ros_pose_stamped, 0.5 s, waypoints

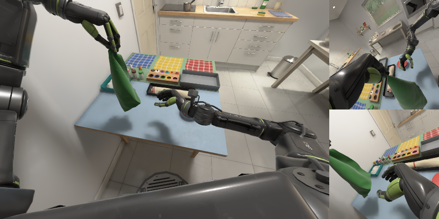R 455 -29 193, 22 92 -32, 97 -24 0, 41, tips 15 19 124, 21 74 125, 4 75 125, -12 75 121, -27 77 109. L 521 110 403, -4 -29 -96, -6 96 -29, 0, tips 11 -47 123, 22 -48 125, 2 -51 127, -12 -47 122, -28 -49 109. Base. Camera 97 -11 578, 60 -9 -79, -14 -99 0
right_pose: {position: {x: 0.4548, y: -0.0294, z: 0.1932}, orientation: {x: -0.638, y: -0.501, z: -0.459, w: 0.362}}
right_gripper: {position: 0.0407}
right_thumb: {thumb_x: 0.0151, thumb_y: 0.0189, thumb_z: 0.1243}
right_index: {index_x: 0.0207, index_y: 0.0742, index_z: 0.1252}
right_middle: {middle_x: 0.0036, middle_y: 0.0750, middle_z: 0.1248}
right_ring: {ring_x: -0.0125, ring_y: 0.0746, ring_z: 0.1213}
right_little: {little_x: -0.0272, little_y: 0.0771, little_z: 0.1091}
left_pose: {position: {x: 0.5206, y: 0.1100, z: 0.4026}, orientation: {x: 0.024, y: -0.989, z: 0.145, w: 0.026}}
left_gripper: {position: 0.0000}
left_thumb: {thumb_x: 0.0112, thumb_y: -0.0471, thumb_z: 0.1230}
left_index: {index_x: 0.0218, index_y: -0.0481, index_z: 0.1250}
left_middle: {middle_x: 0.0020, middle_y: -0.0514, middle_z: 0.1269}
left_ring: {ring_x: -0.0123, ring_y: -0.0473, ring_z: 0.1219}
left_little: {little_x: -0.0275, little_y: -0.0487, little_z: 0.1091}
base: {forward: 0.0000, left: 0.0000, turn_left: 0.000}

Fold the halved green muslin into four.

right_pose: {position: {x: 0.4548, y: -0.0293, z: 0.1932}, orientation: {x: -0.638, y: -0.501, z: -0.459, w: 0.362}}
right_gripper: {position: 0.0410}
right_thumb: {thumb_x: 0.0150, thumb_y: 0.0181, thumb_z: 0.1244}
right_index: {index_x: 0.0205, index_y: 0.0744, index_z: 0.1258}
right_middle: {middle_x: 0.0035, middle_y: 0.0749, middle_z: 0.1248}
right_ring: {ring_x: -0.0124, ring_y: 0.0747, ring_z: 0.1213}
right_little: {little_x: -0.0272, little_y: 0.0770, little_z: 0.1094}
left_pose: {position: {x: 0.5211, y: 0.1121, z: 0.4003}, orientation: {x: 0.209, y: -0.966, z: 0.152, w: 0.025}}
left_thumb: {thumb_x: 0.0200, thumb_y: -0.0806, thumb_z: 0.1027}
left_index: {index_x: 0.0181, index_y: -0.0269, index_z: 0.1138}
left_middle: {middle_x: 0.0054, middle_y: -0.0365, middle_z: 0.1184}
left_ring: {ring_x: -0.0123, ring_y: -0.0480, ring_z: 0.1219}
base: {forward: 0.0001, left: 0.0000, turn_left: 0.000}
